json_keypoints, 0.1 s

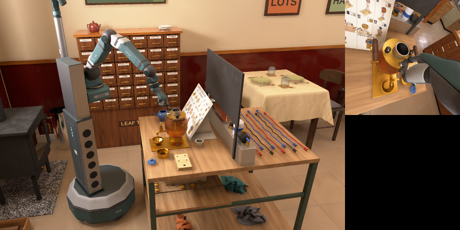R 242 -544 262, -8 27 -96, 28 -92 -28, 0, tips 32 78 95, 30 108 122, 5 40 64. Base. Camera -712 -1845 974, 57 70 -43, 77 -64 -1
{"arm": {"points": [252.5, -576.2, 376.9, 239.7, -534.4, 264.7, 245.3, -552.7, 259.0], "thumb": [32.4, 78.1, 94.6], "index": [30.3, 108.5, 122.0], "middle": [5.5, 40.2, 63.8]}, "base": [0.0, 0.0, 0.000]}

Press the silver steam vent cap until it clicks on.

{"arm": {"points": [256.7, -576.6, 392.3, 242.9, -534.1, 280.5, 248.7, -552.3, 274.7], "thumb": [32.3, 78.1, 94.6], "index": [29.3, 109.7, 121.0], "middle": [5.7, 39.8, 63.5]}, "base": [-0.1, 0.0, 0.000]}
